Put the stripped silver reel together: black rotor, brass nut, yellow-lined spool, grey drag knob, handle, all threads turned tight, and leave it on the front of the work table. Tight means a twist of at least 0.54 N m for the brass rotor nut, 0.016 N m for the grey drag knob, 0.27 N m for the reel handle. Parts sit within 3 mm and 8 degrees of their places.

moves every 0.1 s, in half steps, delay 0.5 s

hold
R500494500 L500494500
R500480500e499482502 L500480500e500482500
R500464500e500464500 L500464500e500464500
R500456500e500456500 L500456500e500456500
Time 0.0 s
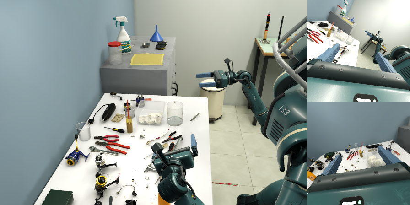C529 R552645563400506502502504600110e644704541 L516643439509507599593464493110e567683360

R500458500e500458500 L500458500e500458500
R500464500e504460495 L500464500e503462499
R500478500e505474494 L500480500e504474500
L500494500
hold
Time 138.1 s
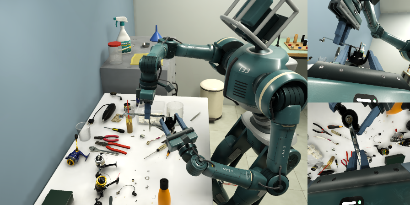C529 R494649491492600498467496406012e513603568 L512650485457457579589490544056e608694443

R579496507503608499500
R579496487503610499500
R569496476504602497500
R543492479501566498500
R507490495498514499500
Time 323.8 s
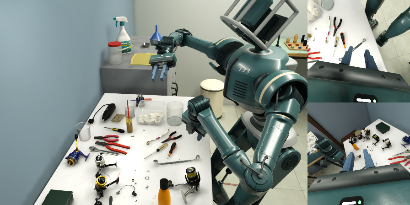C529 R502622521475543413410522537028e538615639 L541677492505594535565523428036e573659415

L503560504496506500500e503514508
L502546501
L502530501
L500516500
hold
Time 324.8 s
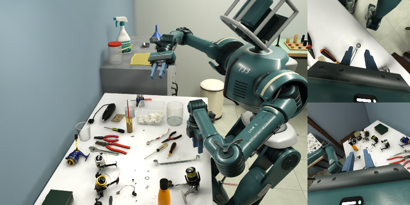C529 R502622522474543413410522537028e539613640 L546700499508600503536500407036e558651424

L502508501500500500494
L502518501
L504532502
L504542502
L503542504
L501534503
L502524501
L500514500
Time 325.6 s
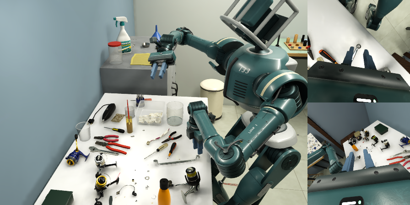C529 R502622522474543413410522537028e539613640 L546703499508600503536500407030e559653424

L500506500
hold
hold
L500500500500500500470
hold
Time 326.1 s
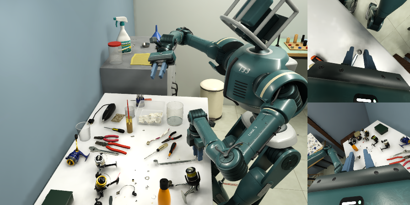C529 R502622522474543413410522537028e539613640 L547712499508600503536500407030e561656425

hold
hold
hold
hold
hold
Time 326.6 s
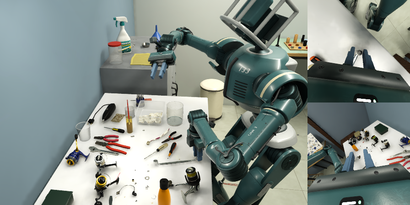C529 R502622522474543413410522537028e539613640 L547712499508600503536500407018e561656425

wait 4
L500492500
L500480500
L500458500
L500436500500500500500
L498420504503498499500
L493416510508494497500
L486428524520484492500
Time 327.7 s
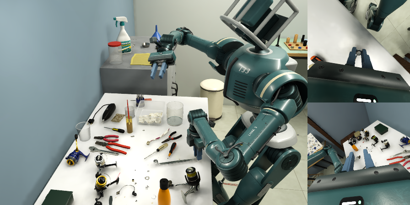C529 R502622522474543413410522537028e539613640 L547710499508600503536500407017e561655425

L477444538533474487500
L471454546542468482500
L467454551547464476500
L463448549549464472500
L461440544547466471500
